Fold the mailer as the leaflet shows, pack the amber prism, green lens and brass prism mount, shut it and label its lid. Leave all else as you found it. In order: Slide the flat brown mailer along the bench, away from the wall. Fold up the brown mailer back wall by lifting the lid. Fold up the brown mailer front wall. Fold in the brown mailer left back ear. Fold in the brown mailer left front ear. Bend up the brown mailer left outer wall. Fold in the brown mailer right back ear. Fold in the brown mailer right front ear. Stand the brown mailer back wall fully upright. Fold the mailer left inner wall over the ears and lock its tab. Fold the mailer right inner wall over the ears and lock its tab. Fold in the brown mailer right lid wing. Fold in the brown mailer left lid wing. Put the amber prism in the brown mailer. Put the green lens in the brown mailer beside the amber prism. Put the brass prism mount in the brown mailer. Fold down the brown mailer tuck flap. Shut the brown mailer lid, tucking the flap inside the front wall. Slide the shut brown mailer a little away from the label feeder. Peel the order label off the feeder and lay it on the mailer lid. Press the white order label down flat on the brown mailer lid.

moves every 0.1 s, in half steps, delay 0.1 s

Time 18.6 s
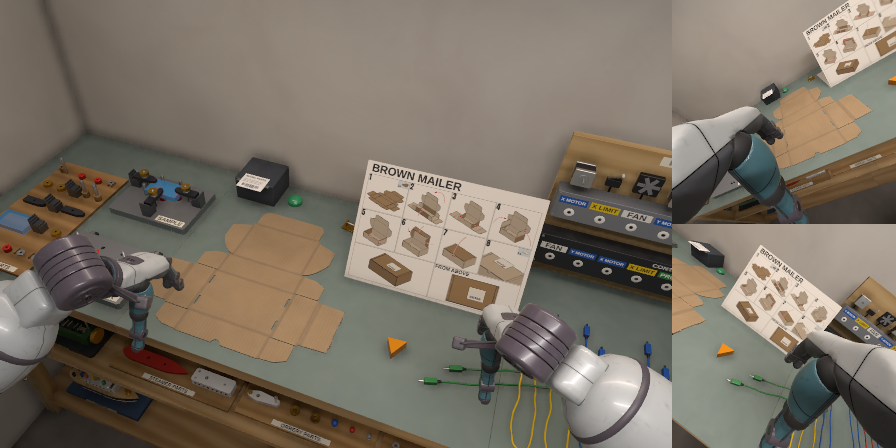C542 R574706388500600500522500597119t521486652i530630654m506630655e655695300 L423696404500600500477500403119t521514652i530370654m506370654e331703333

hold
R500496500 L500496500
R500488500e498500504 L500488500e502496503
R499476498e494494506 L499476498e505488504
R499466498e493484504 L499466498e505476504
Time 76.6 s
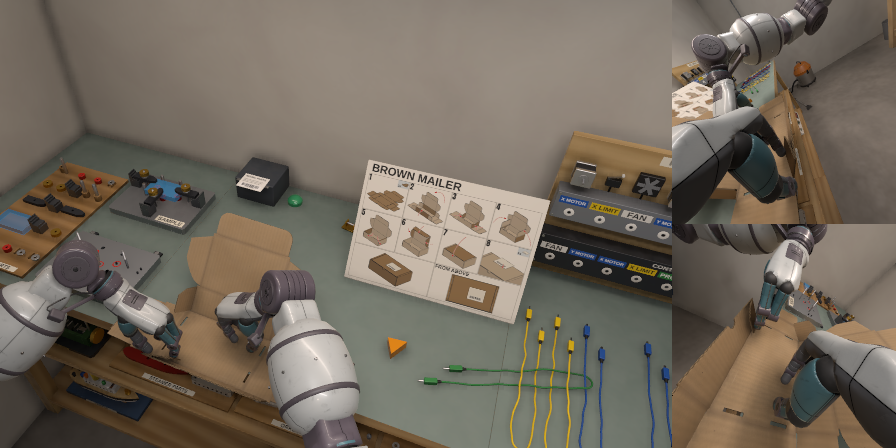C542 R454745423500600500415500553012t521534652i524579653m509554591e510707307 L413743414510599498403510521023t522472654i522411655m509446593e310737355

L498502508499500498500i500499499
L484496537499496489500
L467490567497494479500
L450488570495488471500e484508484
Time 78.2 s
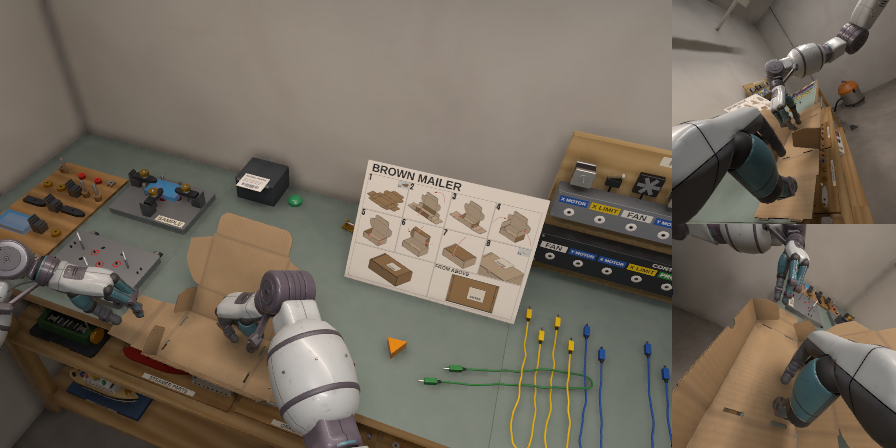C542 R454745423500600500415500553012t521534652i524580653m509554591e510707307 L388736431550587502413550498023t522472654i522411655m509446593e299744339

L438514505501490465500
L455528505502490471500
L473542506500492479500
L500550507499496489500
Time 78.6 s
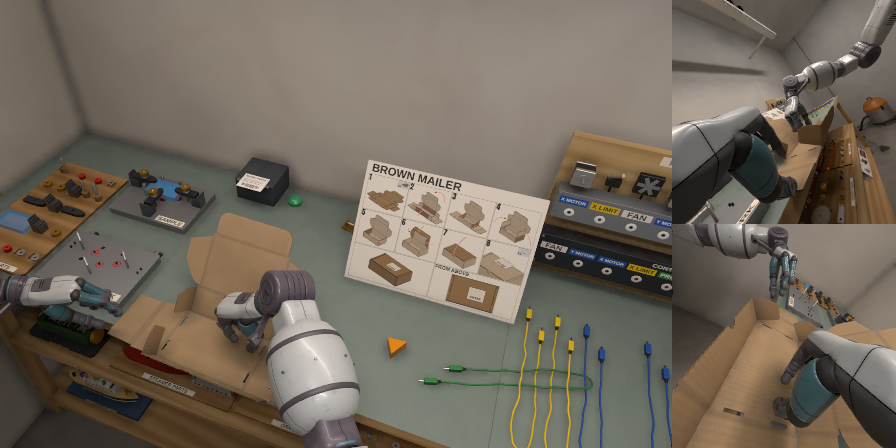C542 R454745423500600500415500553012t521534652i524579653m509554591e510707307 L379740431567574507426567493023t522472654i522411655m509446593e299750328

L520552507
L539534500
L547514494
L535500496
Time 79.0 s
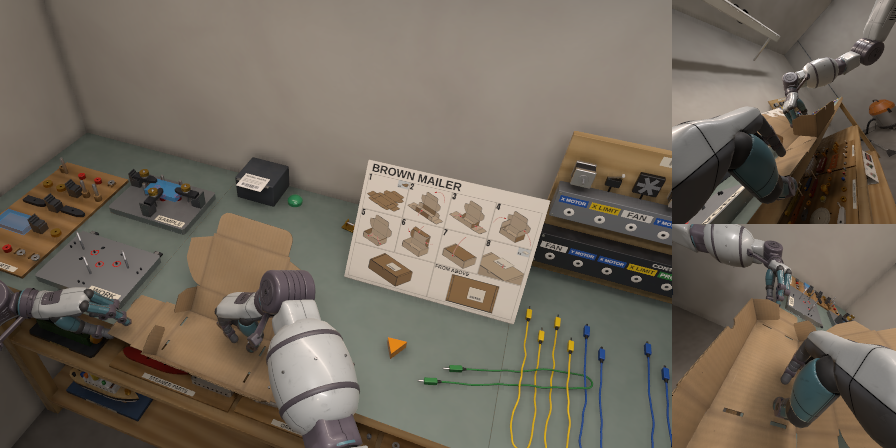C542 R454745423500600500415500553012t521534652i524579653m509554591e510707307 L385747431568573507427568492024t522472654i522411655m509446593e304752326

L514498501
L507478500500500500500
L509456499t500500499e505498509
L520440498
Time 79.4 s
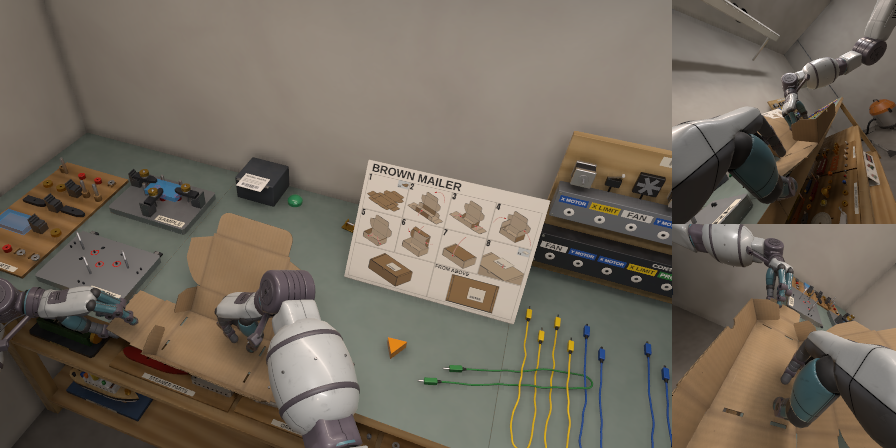C542 R454745423500600500415500553012t521534652i524579653m509554591e510707307 L388741430568573507427568493024t522473654i522411655m509446593e305752327

L529438497
L539436496500502500500
L550436494500504500500t500501500i500503500
L559442494500506500500t500497500i500504499
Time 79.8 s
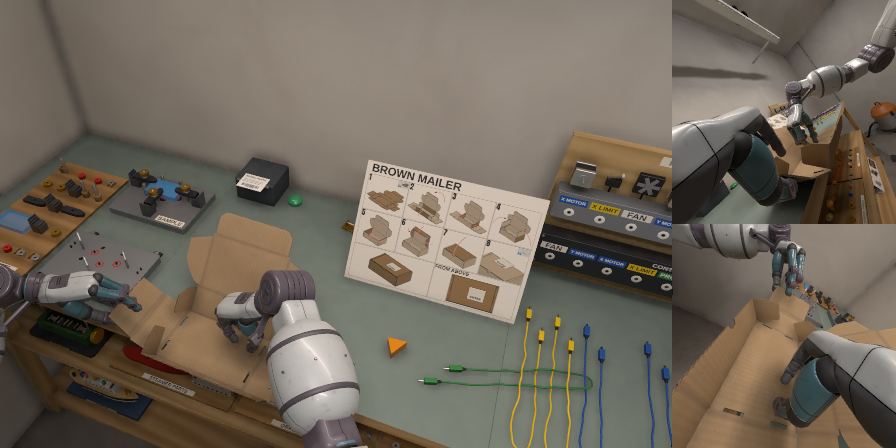C542 R454745423500600500415500553012t521534652i524579653m509554591e510707307 L395728429568573506427568494026t521475653i522412655m509446593e307750332

L568450493499508498500t501488498i502512497m500500497
L576462489499512498500t502478496i503519495m500501496
L580472487500514500500t502478495i503518495m500501496
L565488488499512503500t501486497i501510498m500500496e540494526
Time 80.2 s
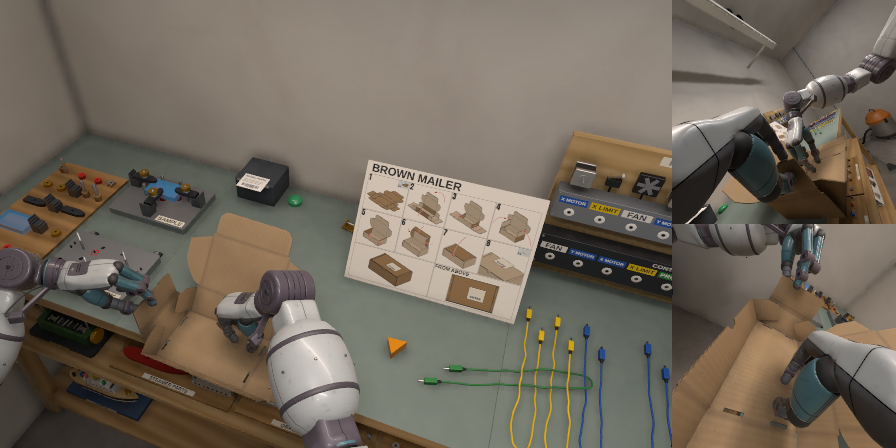C542 R454745423500600500415500553012t521534652i524579653m509554591e510707307 L410718425568573501427568499001t523459650i525429651m509446589e314748340

L544502493499510503500t500491498i500505499m500500496
L536508495499510503500t501489498i501507499m500500496
L533510497499510503500t501487497i502510498m500500496
L523508500t501491498i501507498m500500496
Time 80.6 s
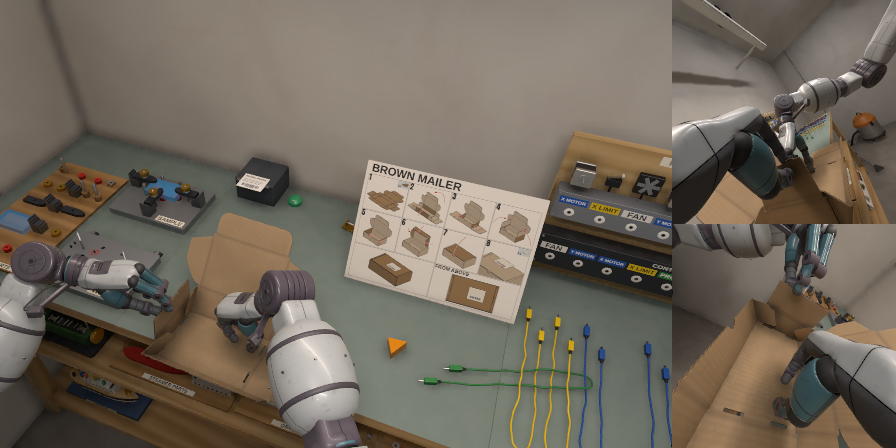C542 R454745423500600500415500553012t521534652i523579653m509554591e510707307 L418718423565576496425566505000t522458651i525429652m509446584e319747344

Lt500495499i500503499m500500496
Lt500498500i499500500m500500497
Lt500501500i499498500m500499497
Lt500502501i499497501m500498499
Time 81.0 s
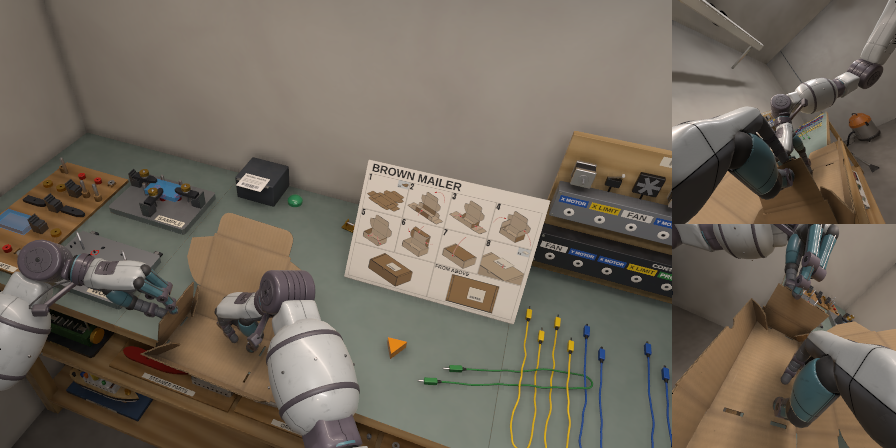C542 R454745423500600500415500553012t521534652i523579653m509554591e510707307 L419718422565576495425565506003t523459652i524427653m509446580e319746344

Lt499503501i499497501m500499501
Lt499501501i500499501m500500504
L499502503i500499500m500500502
L482488489t500503500i500497500m500500503
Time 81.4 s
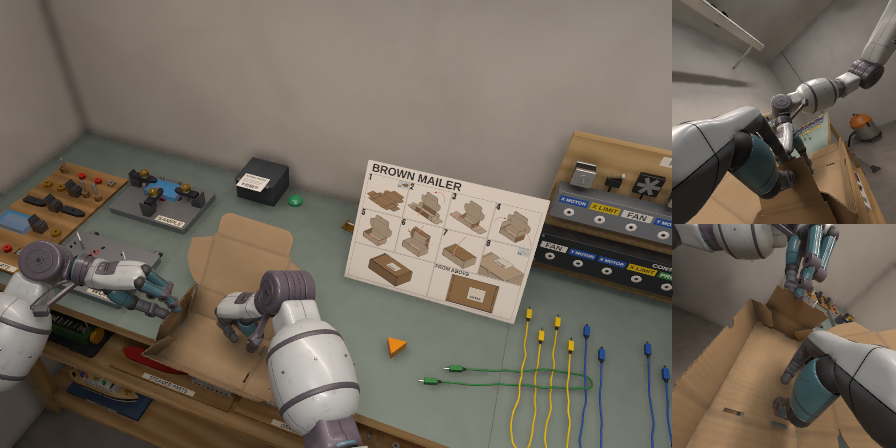C542 R454745423500600500415500553012t521534652i524579653m509554591e510707307 L419718423566575495425566505007t521462653i524425654m509445582e319747344

L467476475499498503500t500507500i499491500m500500503
L472480472499488510500t500510501i498488501m500503506
L491490480497476518500t500509501i498490501m500502506
L500498484496470521500t501506500m500501505
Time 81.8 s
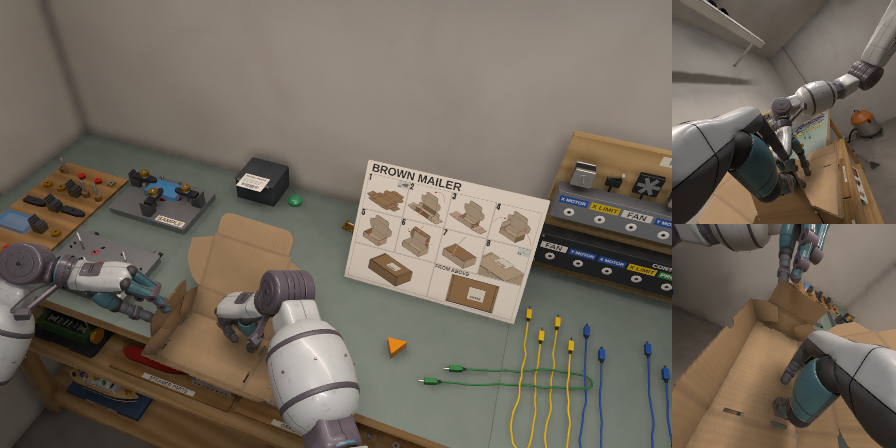C542 R454745423500600500415500553012t521534652i524579653m509554591e510707307 L414714417560580500420560498020t521471654i522413655m509447588e313747341

L503500485496470521500t501504500
L503502485496470521500m500499503
L505502485497470523500e497502495
L507506484497472523500t500499500e506502499
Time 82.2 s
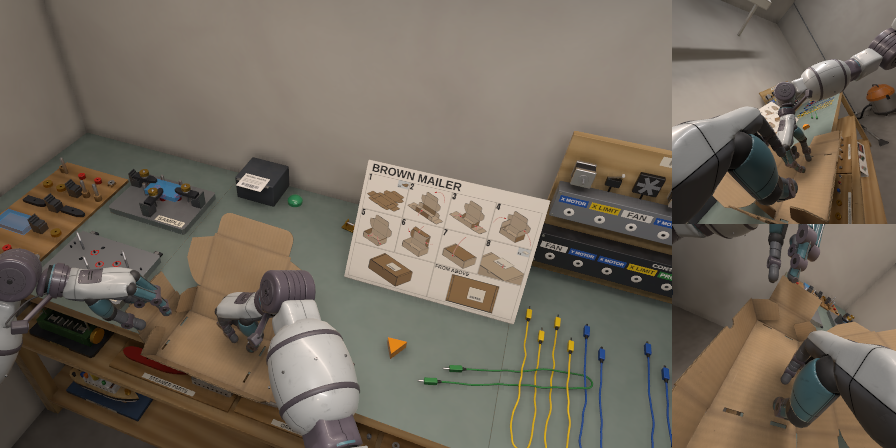C542 R454745423500600500415500553012t521534652i524579653m509554591e510707307 L414714414546588510414547478026t521475653i522411655m509446592e309748339

L507506489494472522500i500499500m500499501
L505508493489470518500t500502500i500496500
L505508497485470513500t500507500i499492500
L506512499481470511500t500509500i499491500
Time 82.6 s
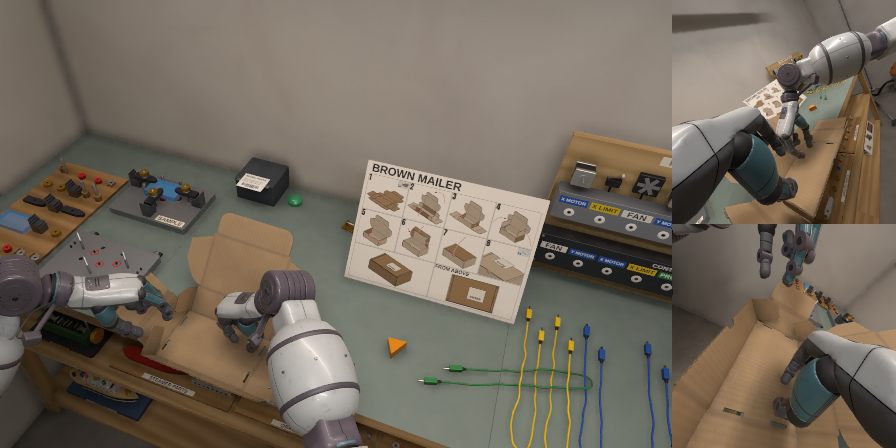C542 R454745423500600500415500553012t521534652i524579653m509554591e510707307 L414716411532594511416533457030t521477653i522407655m509446593e312748340

L509512499478472510500
L509512499478472510500
L507512500478472510500e540502505
L507516500478470510500e541502504
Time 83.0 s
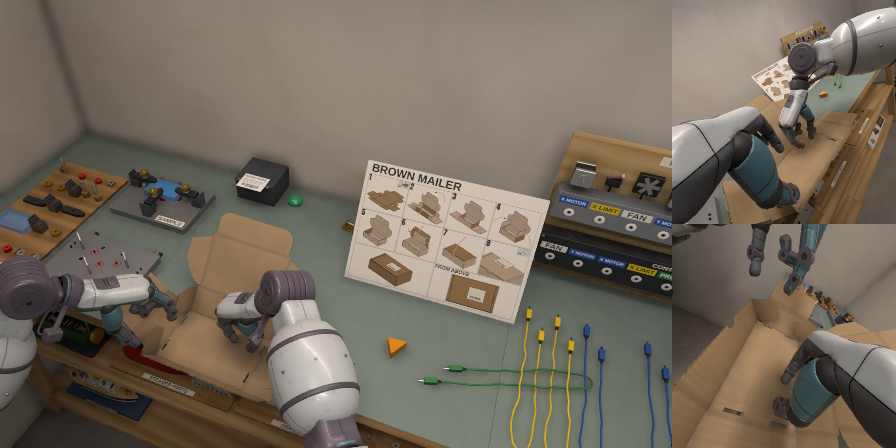C542 R454745423500600500415500553012t521534652i524579653m509554591e510707307 L415718410524597502426519436039t521483653i521401655m509446593e320748341

L509516499480470509500e539500508
L509516499480472509500e538500510
L508516502478472510500e540498509
L506516503479472512500e536494514
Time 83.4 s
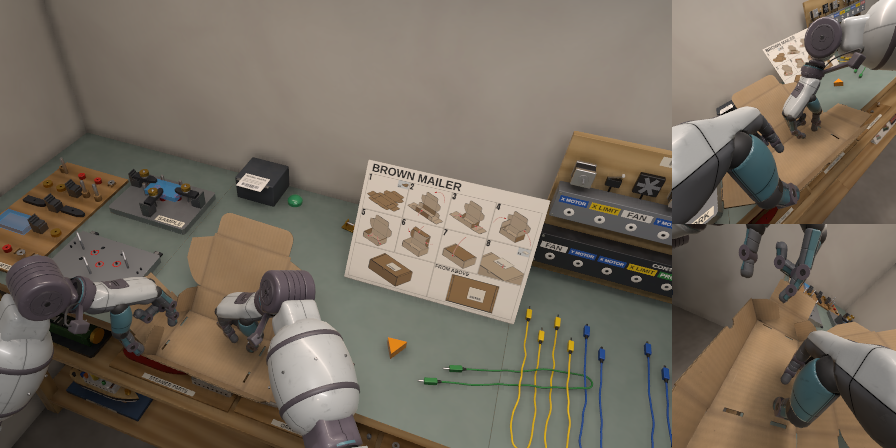C542 R454745423500600500415500553012t521534652i524579653m509554591e510707307 L416721409518598491441504420039t521483653i521401655m509446593e328748342

L506518503479472512500e517486522
L505522501481472511500e500484528
L505526504482474508500e503488517
L505546504487484505500
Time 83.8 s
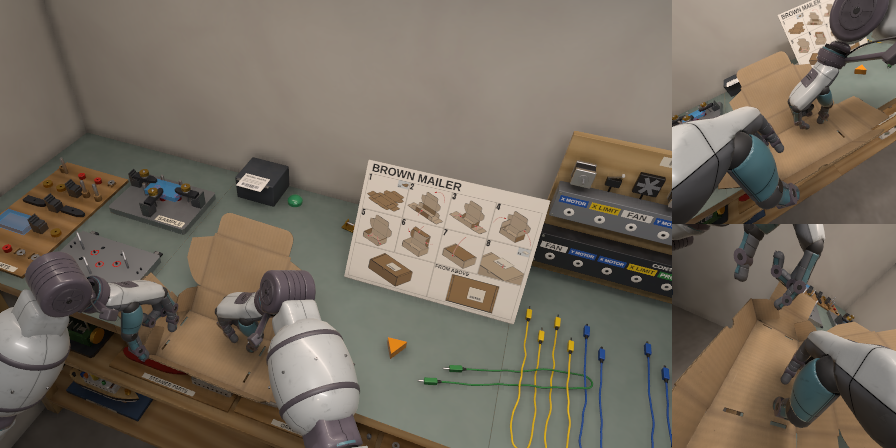C542 R454745423500600500415500553012t521534652i524579653m509554591e510707307 L417725408514597480459488410039t521483653i521401655m509446593e330746347

L506566503
L503580505
L501574506
L501548506
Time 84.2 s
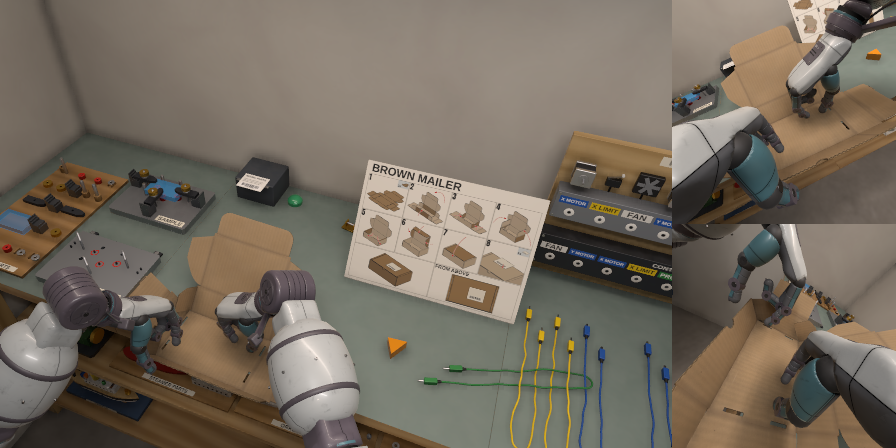C542 R454745423500600500415500553012t521534652i524579653m509554591e510707307 L417739408514597478461485409039t521483653i521401655m509446593e327750340

L504520507
L509504520
L514506533
L517508541
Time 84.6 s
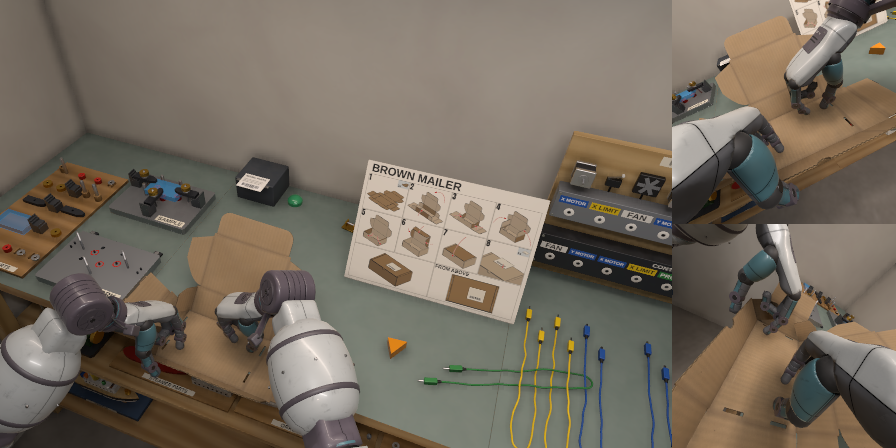C542 R454745423500600500415500553012t521534652i524580653m509554591e510707307 L419741412514597478461485409040t521483653i521401655m509446593e328749340

L517508541
L513512534502500499500t500501500i500497500
L510514526t500501500
L504514516t500501500
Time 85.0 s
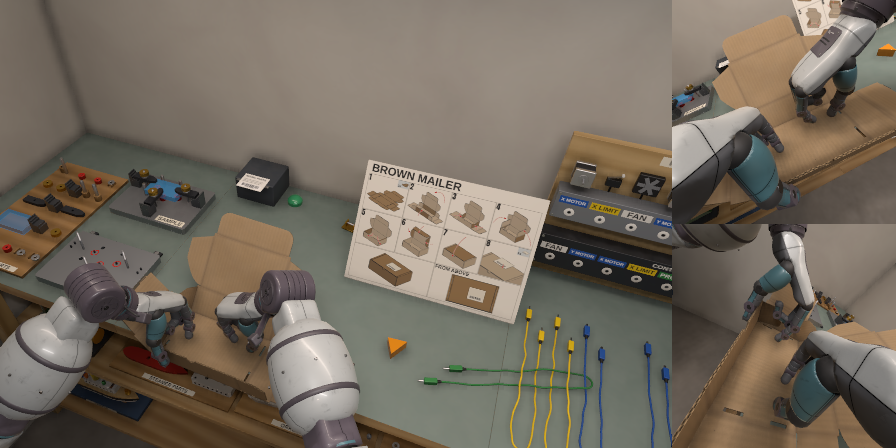C542 R454745423500600500415500553012t521534652i524579653m509554591e510707307 L421743418514597479460486409043t522486653i521399655m509446593e330748343

L502508508
hold
hold
Lt500496500i501502500
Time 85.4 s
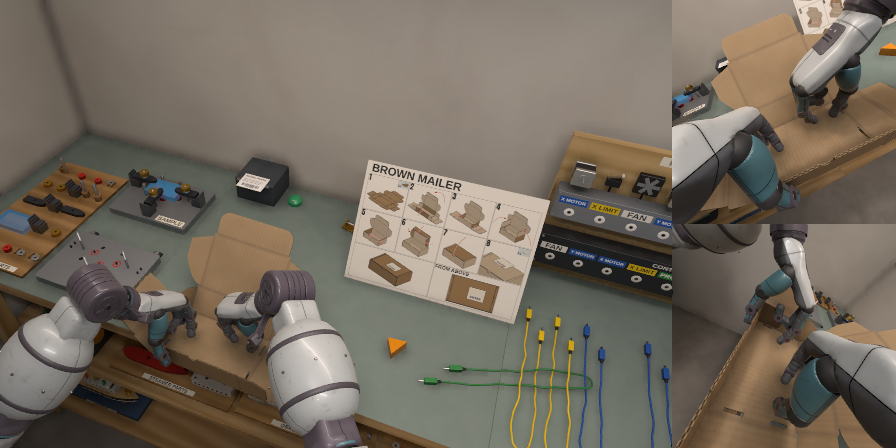C542 R454745423500600500415500553012t521534652i524579653m509554591e510707307 L421743418514597479460486409044t522486653i521399655m509446593e330748343

Lt500493499i501505499m500500497
Lt500492499i501506499m500501496
Lt500501500i500498500m500500501
L501504506t499503500
hold
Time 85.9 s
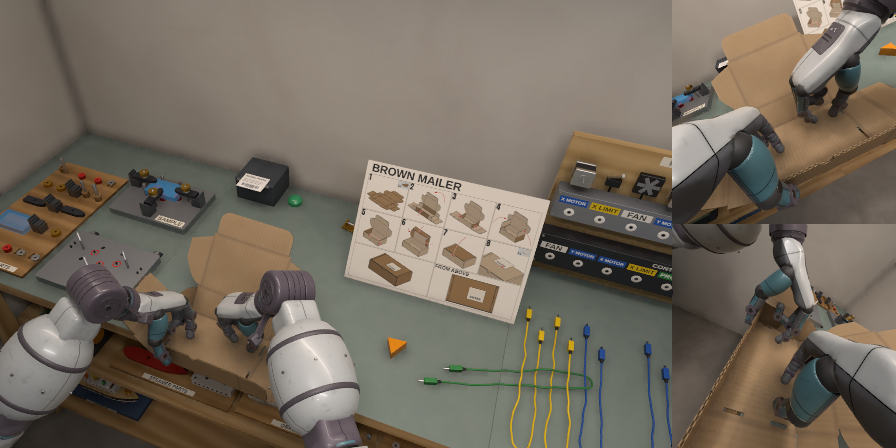C542 R454745423500600500415500553012t521534652i524579653m509554591e510707307 L421743418514597479460486409042t522485653i522400655m509446592e330748343

hold
hold
L502508503
L502514503t500500501
L502518503t500499501i499499500
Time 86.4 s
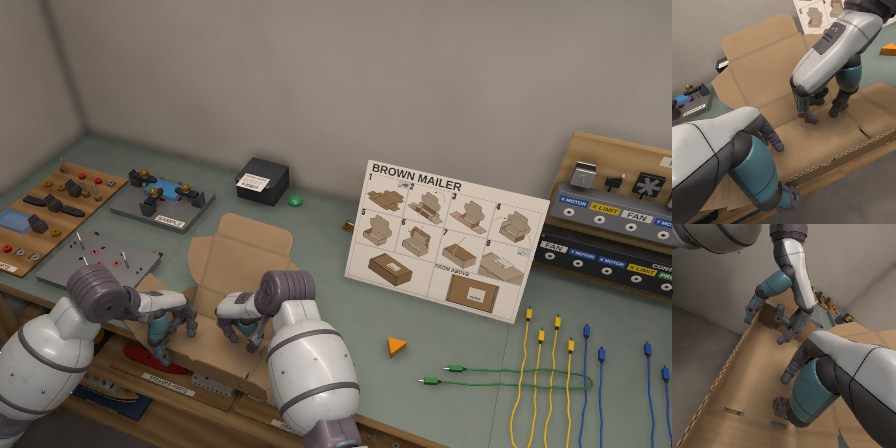C542 R454745423500600500415500553012t521534652i524580653m509554591e510707307 L422744419514597480461487409044t521487653i522400655m509446593e330748343

L501520502
L501520502
R500534500 L500520504497500502500t500497500
L500520504i500498500
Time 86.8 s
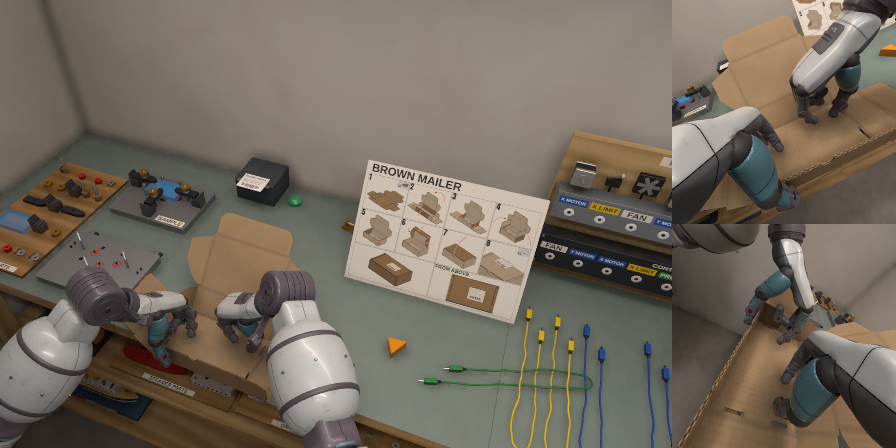C542 R454745423500600500416500553012t521534652i523580653m509554591e510707307 L422744419515597481460489409044t521487654i521400655m509446593e329748342

hold
Li499497500
L502520503t500498499i499497500
hold
R500518500 Lt500498499
R500492500 L500520504t500498500i499496500
